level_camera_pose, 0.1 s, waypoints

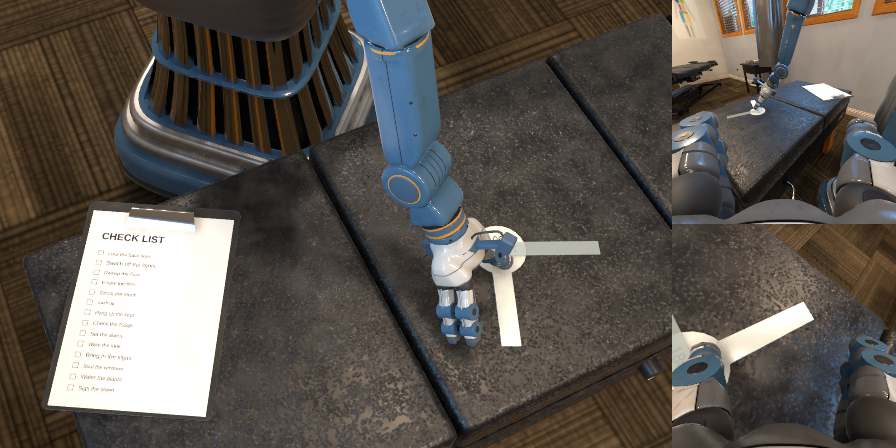R 225 1077 480, 48 77 -43, -51 -16 -85, 115, tips 0 -72 115, 15 70 117, -15 70 117. L 294 885 1022, -38 7 -92, -93 -3 38, 115, tips 0 72 116, 15 -71 117, -15 -71 117. Camera 1108, 2 88 48, 100 -2 0
R556769370548577457449484415115t500500500i500500500m500500500 L574721506462507408407497538115t500500500i500500500m500500500

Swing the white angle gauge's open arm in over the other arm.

R548770377547577457449483415115t500501500 L574721505
